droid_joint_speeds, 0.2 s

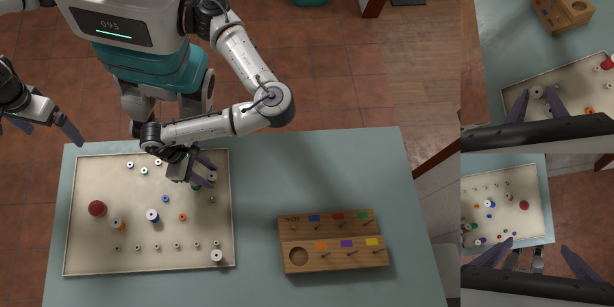R joints 111 22 -85 91 -70 102 -108, 435 -68 243, 0 0 -100, 0 -100 0, 128. L joints 98 46 -110 118 81 -104 -14, 380 313 44, -4 50 -87, 100 8 0, 46. Torso joints 392. Base. Camera 691 455 1030, -37 -10 -92, -25 97 0

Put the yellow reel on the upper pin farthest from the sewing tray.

[0.00, 0.00, 0.00, 0.00, 0.00, 0.00, 0.00, 0.00, 0.00, 0.00, 0.00, 0.00, 0.00, 0.00, 0.00, 0.79, 0.000, 0.000, 0.000, 0.00]
